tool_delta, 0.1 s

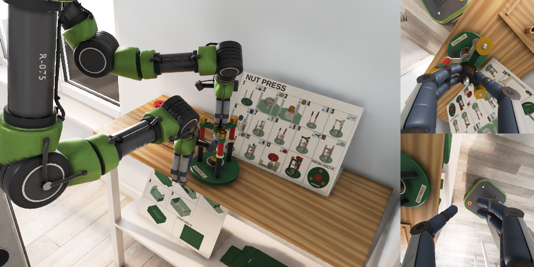R -3 642 776, 0 100 0, -28 0 -96, 35, tips 0 -26 145, 12 25 146, -12 25 146. L 99 566 957, 0 100 0, 2 0 100, 22, tips 0 20 145, 12 -18 147, -12 -19 146. Base. Camera 770, 4 55 84, 100 -7 0

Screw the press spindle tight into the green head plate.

R500500500500500500501t500499500i500501500m500500500 L501501500500500440499t500499500i500500500m500500500 B500500500
